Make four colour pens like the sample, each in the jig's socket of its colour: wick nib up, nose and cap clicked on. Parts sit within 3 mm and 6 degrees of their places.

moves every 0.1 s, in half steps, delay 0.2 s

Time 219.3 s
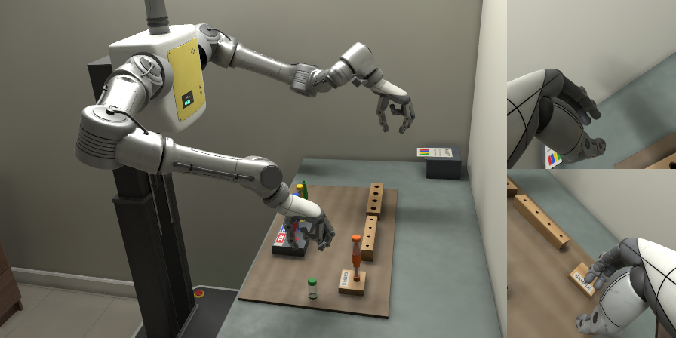C525 R518672493499600500600501492045t514520634i526581635m507581635r489544571e420581472 L594637593500600500404500529028t515471634i526428636m507427635r489456571e537617678

R497530472499504498500
R499512491
hold
R498498504
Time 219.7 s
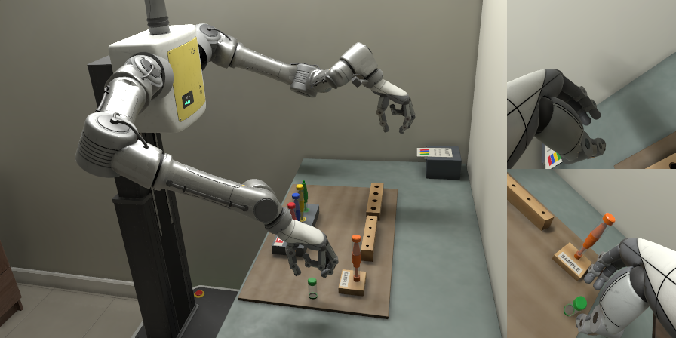C525 R518680485500600501599500488045t514520634i526581635m507581635r489544571e420584472 L594637593500600500404500529028t515471634i526428636m507427635r489456571e537617678

hold
R500500503t500501500i500499500m500498500
R500510503t501504500i500496500m500495500
R498522504m500495500
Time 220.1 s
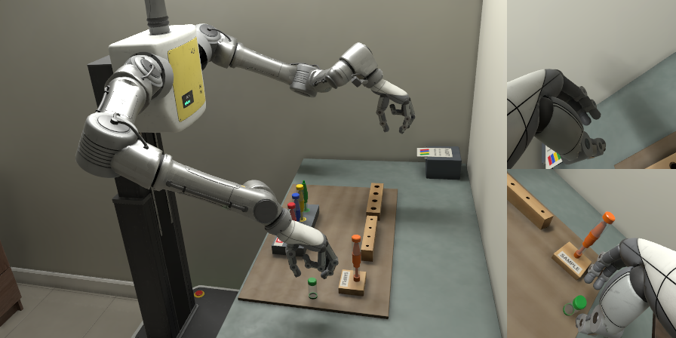C525 R518680485500600500599500488045t514520634i526581635m507581635r489544571e420584472 L594637593500600500404500529028t515471634i526428636m507427635r489456571e537617678

R498530504t501504500i500496500m500495500
R498532501t501503500i500496500m500495500
R498526501t500503500i500496500m500495500
R498516504t500503500i500496500m500495500
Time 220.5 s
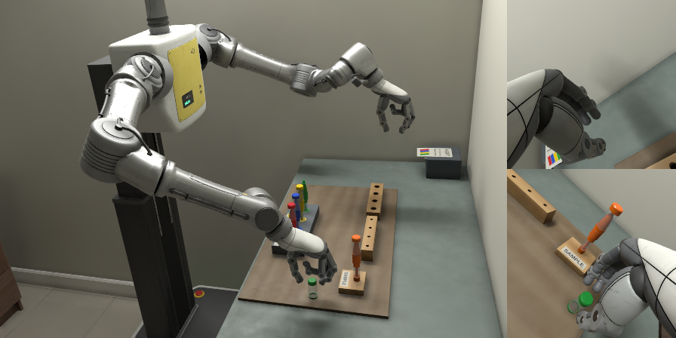C525 R518686485500600500599500488034t514525634i526576635m507574635r489544571e422588472 L594637593500600500404500529028t515471634i526428636m507427635r489456571e537617678

R498506504t500503500i500496500m500495500
R498500504t500503500i500496500m500495500
Rt501503500i500496500m500495500
Rt501504500i500496500m500495500
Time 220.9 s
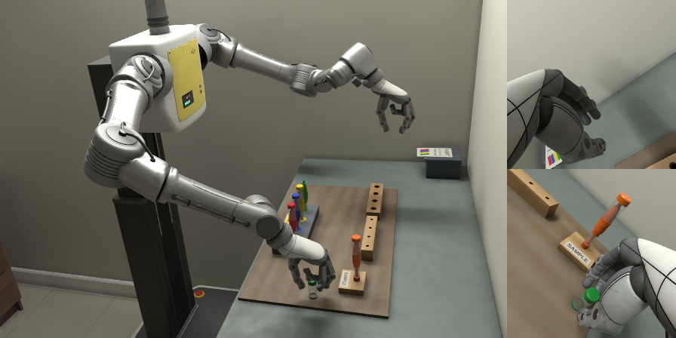C525 R518689485500600500599500488025t515528634i526571635m507568635r489544571e422590472 L594637593500600500404500529028t515471634i526428636m507427635r489456571e537617678

Ri500496500m500495500
Rt501504500i500496500m500495500
Ri499496500m500495499
Rt500499500i499496500m500500499
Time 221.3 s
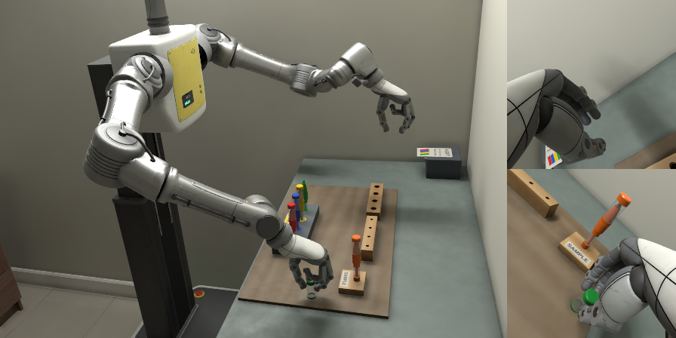C525 R518689485500600500599500488017t515531634i526566635m507563636r489544571e422590472 L594637593500600500404500529028t515471634i526428636m507427635r489456571e537617678

Ri500496500
Ri500496500
Rt501507499i500499499m500497499
Rt501514497i499497498m499494498r500500497
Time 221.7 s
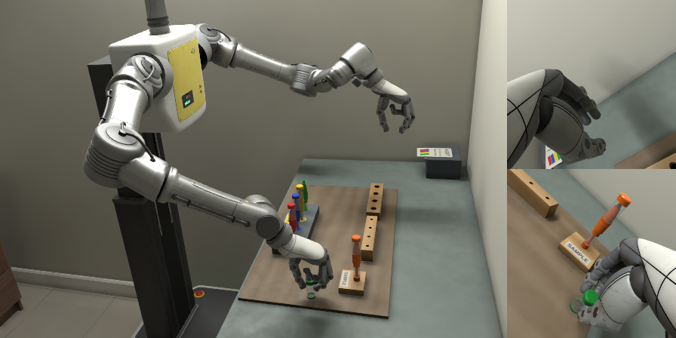C525 R518689485500600500599500488016t515530634i526562636m507563635r489544571e422590472 L594637593500600500404500529028t515471634i526428636m507427635r489456571e537617678

Rt501513497
Rt501512497i499495498m500494498r500500497
R500496503t501515496i498492498m500492497r500500497
R498482504t501515496r500500497
